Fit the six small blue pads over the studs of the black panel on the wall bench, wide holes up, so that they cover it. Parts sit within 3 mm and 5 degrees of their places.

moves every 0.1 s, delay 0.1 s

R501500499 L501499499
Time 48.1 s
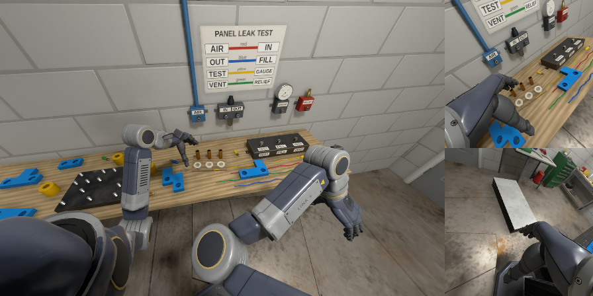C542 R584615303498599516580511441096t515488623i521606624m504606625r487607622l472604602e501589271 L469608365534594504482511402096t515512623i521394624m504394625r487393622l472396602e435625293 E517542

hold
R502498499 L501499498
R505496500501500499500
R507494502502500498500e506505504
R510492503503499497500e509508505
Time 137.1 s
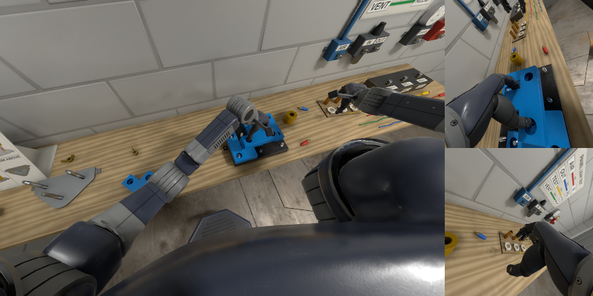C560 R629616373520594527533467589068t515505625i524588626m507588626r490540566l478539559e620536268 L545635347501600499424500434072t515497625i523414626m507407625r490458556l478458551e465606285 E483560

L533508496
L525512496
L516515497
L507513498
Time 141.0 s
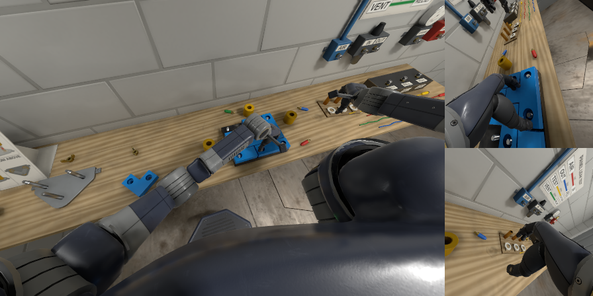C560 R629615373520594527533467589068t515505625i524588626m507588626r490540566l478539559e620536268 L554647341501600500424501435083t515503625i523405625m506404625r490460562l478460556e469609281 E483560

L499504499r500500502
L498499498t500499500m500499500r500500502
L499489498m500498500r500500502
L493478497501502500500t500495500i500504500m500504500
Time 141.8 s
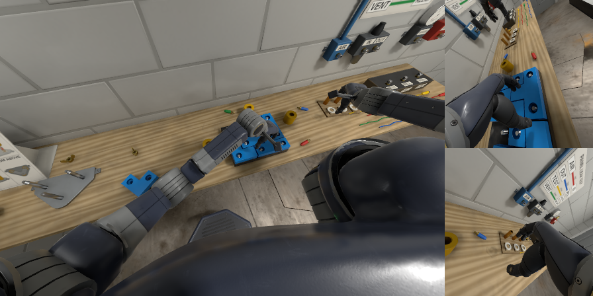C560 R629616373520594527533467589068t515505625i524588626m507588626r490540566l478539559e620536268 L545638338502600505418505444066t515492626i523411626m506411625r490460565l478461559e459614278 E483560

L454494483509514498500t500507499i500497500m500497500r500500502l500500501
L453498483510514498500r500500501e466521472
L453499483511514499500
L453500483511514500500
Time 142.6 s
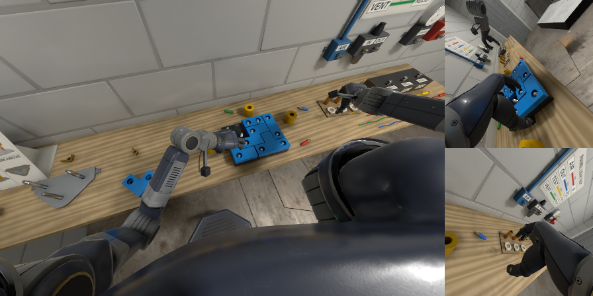C560 R629615373520594527533467589068t515505625i524588626m507588626r490540566l478539559e620536268 L507635327513595529403518482074t515498625i523409626m506409625r490460566l478461559e440628253 E483560

L449500484503514505500
L449500484502514505500
L449501484501514505500
L450501484501514506500
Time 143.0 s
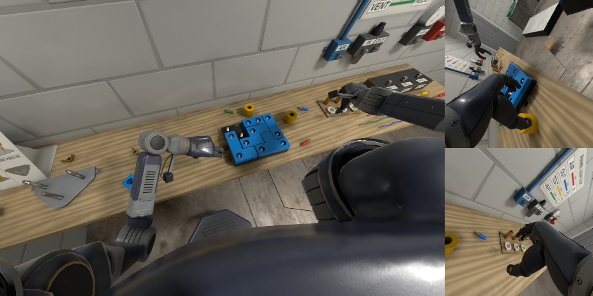C560 R629615373520594527533467589068t515505625i524588626m507588626r490540566l478539559e620536268 L486635320513594533401513504074t515498625i523409626m506409625r490460566l478461559e438630245 E483560

L450500485500514506500
L453500486499513505500
L459500488497511505500
L465500490497510505500e480494509
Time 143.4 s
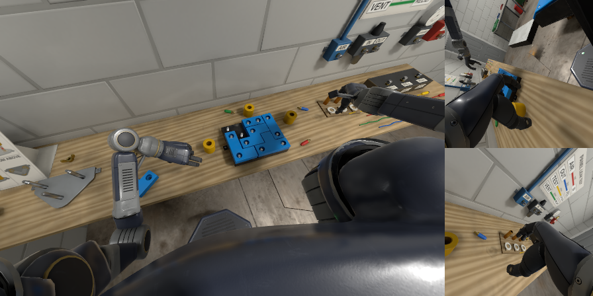C560 R629615373520594527533467589068t515505625i524588626m507588626r490540566l478539559e620536268 L465636314513594531403505524074t515498625i523409626m506409625r490460566l478461559e434629245 E483560

L466499490496510505500e460488506
L462500489494511506500e443479502
L457501487492512507500e439471501
L455502486490512507500e441465501
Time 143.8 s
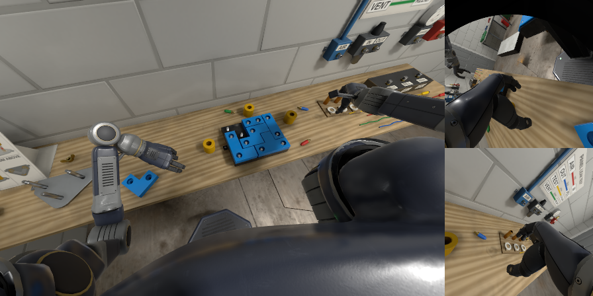C560 R629615373520594527533467589068t515505625i524588626m507588626r490540566l478539559e620536268 L449635309510597524408500539074t515498625i523409626m506409625r490460566l478461559e418624247 E483560

L456503486490512506500e446461501
L457506487490513505500e455461501
L460509488492513505500e465464501
L466513490494511504500e474469500
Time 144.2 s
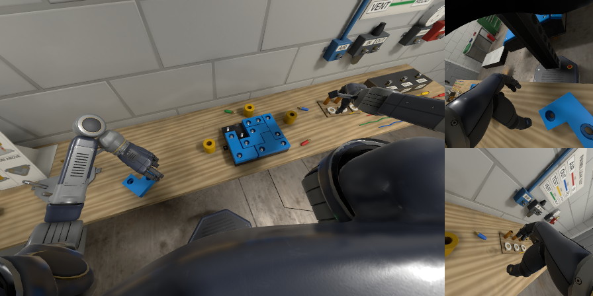C560 R629615373520594527533467589068t515505625i524588626m507588626r490540566l478539559e620536268 L430637303504600508417498556074t515498625i523409626m506409625r490460566l478461559e396608247 E483560

L474518491496509502500e481475500
L483522494497507501500e488483501
L490520496499505501500e493489503
L496511498
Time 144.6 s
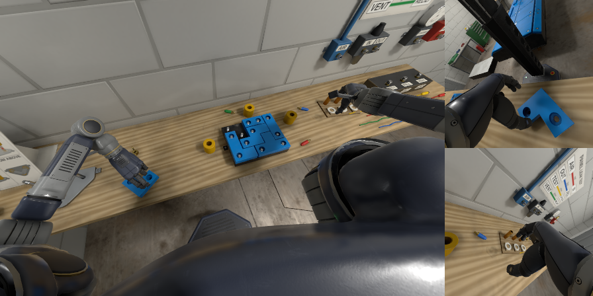C560 R630616373520594527533467589068t515505625i524588626m507588626r490540566l478539559e620537268 L418645300500600500426500568074t515498625i523409626m506409625r490460566l478461559e387597247 E483560

L499503499500501500500
L500500499
hold
L500503499
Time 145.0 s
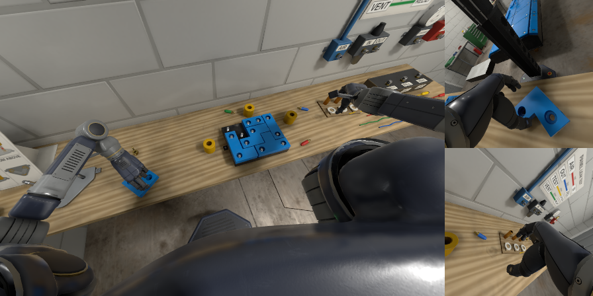C560 R629615373520594527533467589068t515505625i524588626m507588626r490540566l478539559e620536268 L417648299500600500428500570074t515498625i523409626m506409625r490460566l478461559e386596247 E483560

L501512500e498496502
L501521500e497493504
L500522500e497493504
L500519499e498495503
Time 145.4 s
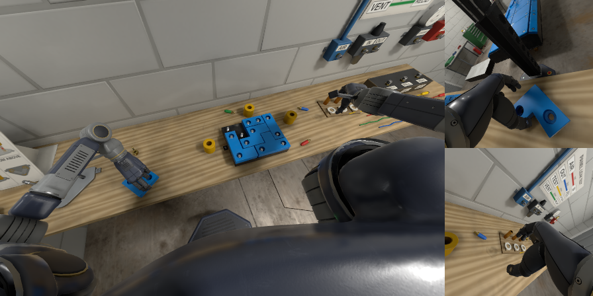C560 R629615373520594527533467589068t515505625i524588626m507588626r490540566l478539559e620536268 L417653300500600500428500570074t515498625i523409626m506409625r490460566l478461559e385595248 E483560

L499513499e499498502
L499507499
hold
hold
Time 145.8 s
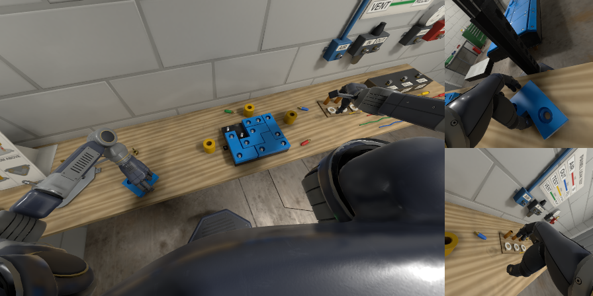C560 R629615373520594527533467589068t515505625i524588626m507588626r490540566l478539559e620536268 L417659300500600500428500570074t515498625i523409626m506409625r490460566l478461559e385594249 E483560

Lt500499500m500502500
Lt500490500i500508500m500510500
L500500499t500488500i500510500m500512500
Lt500489500i500510500m500512500
Lt500491500i500510500m500505500
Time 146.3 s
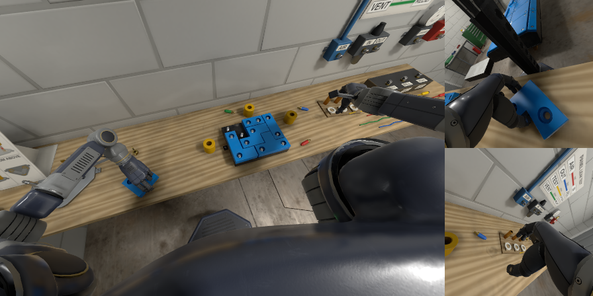C560 R629615373520594527533467589068t515505625i524588626m507588626r490540566l478539559e620536268 L417659300500600500428500570059t515490625i523416626m506417625r490460566l478461559e385594249 E483560

Lt500502500i500499500m500505500
Lt500494499i500502499m500503499r500500499
Lt501480497i499508499m500509498r500500497l501500498
Lt502467493i499515498m500513496
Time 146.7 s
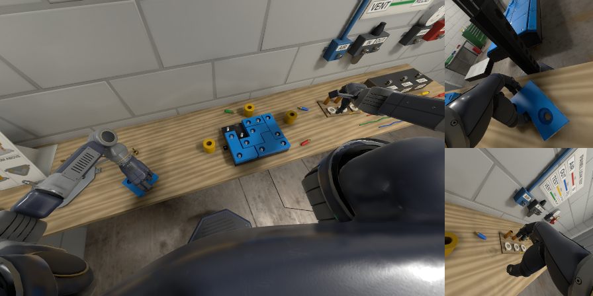C560 R629615373520594527533467589068t515505625i524588626m507588626r490540566l478539559e620536268 L417659300500600500428500570052t515488625i523418626m506423625r490460566l478461559e385594249 E483560

L500497498t503468493i499515498m500514496r500500497l501499497
L500493498t503467491i499518497m500518495r500500497
L500487499t503468492r500500497l501500498
L500481499t503470492i499517497m499517495r500500497l500500498
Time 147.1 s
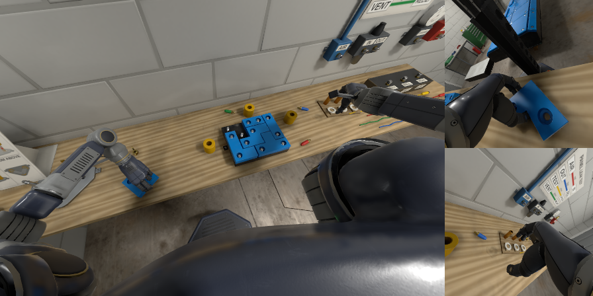C560 R629615373520594527533467589068t515505625i524588626m507588626r490540566l478539559e620536268 L417658300500600500428500570048t515484624i524420625m506423625r490460562l479460556e385593249 E483560

L499475499t502472493i499516498m499515496r500500497l500500498e493486500
L499473499t502474494i499514498m499514496l500500498e490478502
L500480499t502477495i499512498m500512497r500499497l500499498e492482502
Lt502478496l500499498e497493501
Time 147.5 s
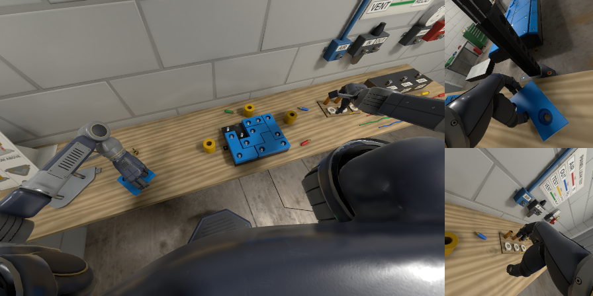C560 R629616373520594527533467589068t515505625i524588626m507588626r490540566l478539559e620536268 L417649300500600500428500570048t515485624i524420625m506423625r490460559l479460554e382588249 E483560

Lt502479496i499511498m500511497l500499498
Li499510499m499511498r500499499
hold
Lt502478496i499511499r499498499
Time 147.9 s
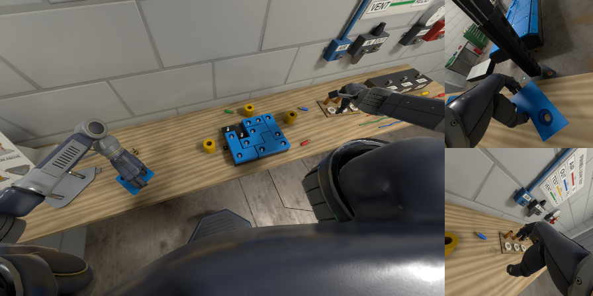C560 R629615373520594527533467589068t515505625i524588626m507588626r490540566l478539559e620536268 L417647300500600500428500570049t515485624i524421625m507423625r490459557l478459552e381586249 E483560

L501495500500498500500t503477496i499512499m500512497
L506485503500491500500
L511477507500485501500
L516478511500483501500
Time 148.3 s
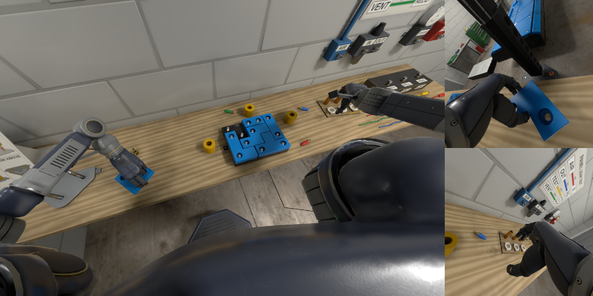C560 R630615373520594527533467589068t515505625i524588626m507588626r490540566l478539559e620536268 L418644301500600500424500565049t516485624i524420626m507423625r490457556l478459551e381586248 E483560

L521482514500483500500e500498505
L524487516500482500500e502499508
L525491518500481500500e503502508
L526494518500481500500e505504509
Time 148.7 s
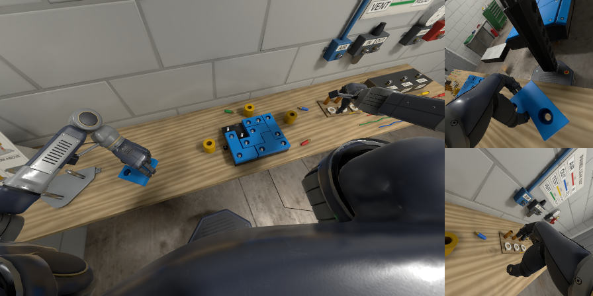C560 R629615373520594527533467589068t515505625i524588626m507588626r490540566l478539559e620536268 L427636307499600499410499543049t516486624i524420626m507424625r490457556l478459551e381585250 E483560

L527496518500482500500e505504510
L527498518500482500500
L527499518500481500500
L526498518500481500500
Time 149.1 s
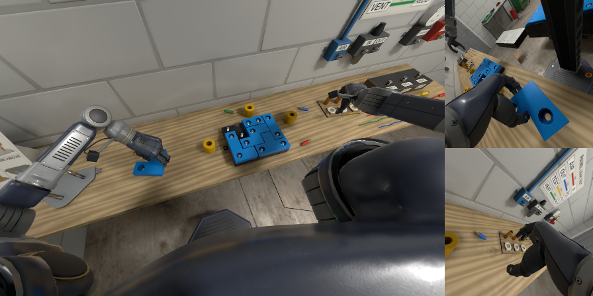C560 R629615373520594527533467589068t515505625i524588626m507588626r490540566l478539559e620536268 L439635315499600498401499516049t516486624i524420626m507424625r490457556l478459551e383587254 E483560

L526498518500482500500
L526499518500482500500e506501513
L526499518499481500500e506500514
L526499518500481500500e507500514
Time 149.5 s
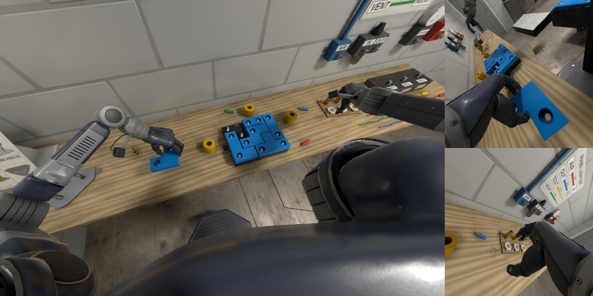C560 R629615373520594527533467589068t515505625i524588626m507588626r490540566l478539559e620536268 L451635324499600498401499488049t516486624i524420626m507424625r490457556l478459551e386589259 E483560

L527499518500481500500e508500515
L526499518500482500500e509500516
L526499518500482499500e510499518
L526499518500481499500
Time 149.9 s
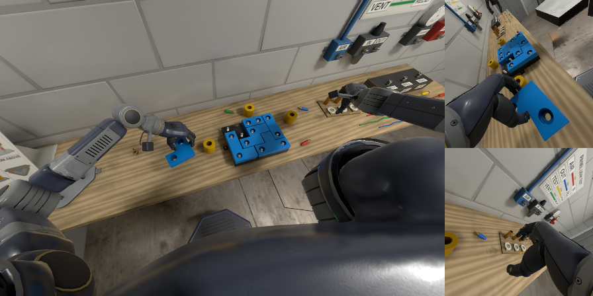C560 R629615373520594527533467589068t515505625i524588626m507588626r490540566l478539559e620536268 L463635332500600497408499461049t516486624i524420626m507424625r490457556l478459551e390589266 E483560

L526499518500481500500
L526499518500481500500
L526499518500481500500
L526498518500481499500
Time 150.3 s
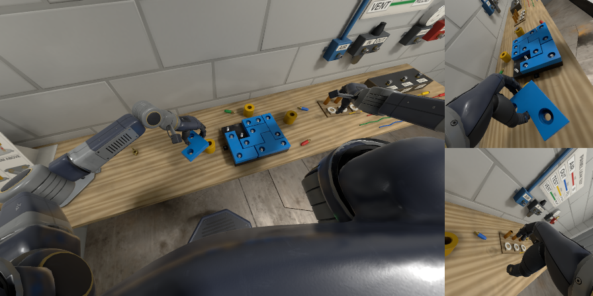C560 R629615373520594527533467589068t515505625i524588626m507588626r490540566l478539559e620536268 L476635342502600496425499434049t516486624i524420626m507424625r490457556l478459551e398588277 E483560

L526498518500481499500e522497523
L526499518500481499500t501477496e525496524
L526499518500482500500
L526499518500482500500
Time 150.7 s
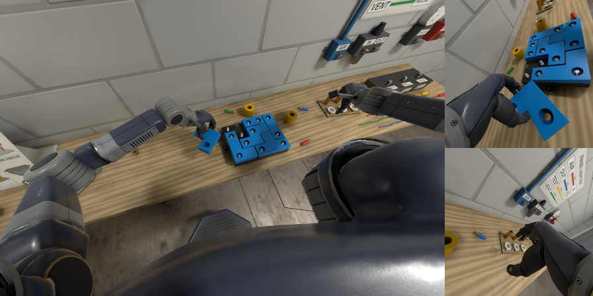C560 R629615373520594527533467589068t515505625i524588626m507588626r490540566l478539559e620536268 L487635350503600497444499417049t516486624i524420626m507424625r490457556l478459551e405587285 E483560

L526499518500481499500
L526499518500481499500
L526500518500481499500e537495519
L526501518500481499500e539493517
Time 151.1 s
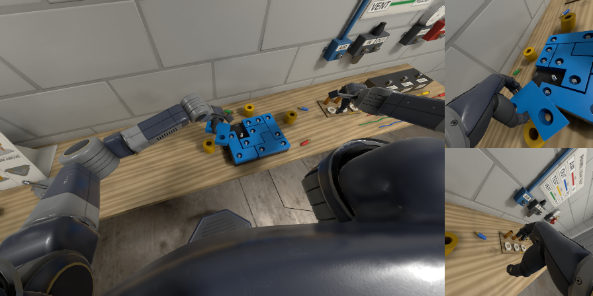C560 R629615373520594527533467589068t515505625i524588626m507588626r490540566l478539559e620536268 L498635358505600497469498405049t515486624i524421626m507424625r490457556l478459551e419587293 E483560

L525502517500481499500e542495514
L524505516501482500500e543496511
L522509514501484500500e541496508
L517513511500486499500
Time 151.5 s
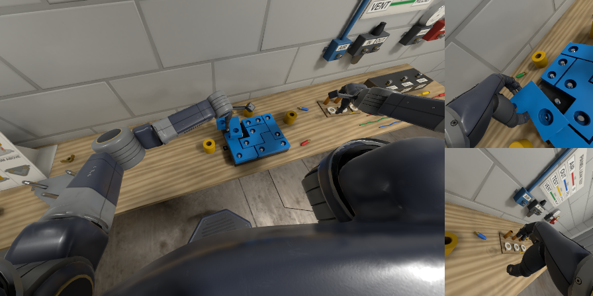C560 R629616373520594527533467589068t515505625i524588626m507588626r490540566l478539559e620536268 L510637366506600498497498400049t515486624i524421626m507424625r490457556l478459551e437585300 E483560

L511515507500489499500
L504513503501494500500
L500509499
L499504498
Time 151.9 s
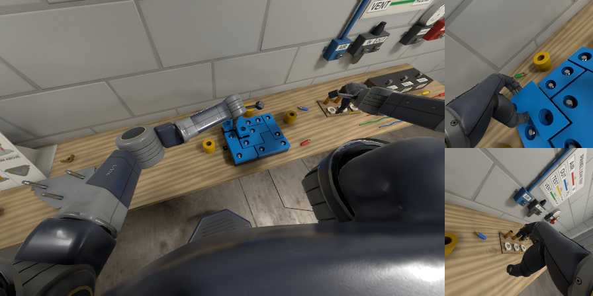C560 R629615373520594527533467589068t515505625i524588626m507588626r490540566l478539559e620536268 L515643370506600499513499401049t515486624i524421626m507424625r490457556l478459551e449585300 E483560

hold
hold
L499500499501501499500
L499502499
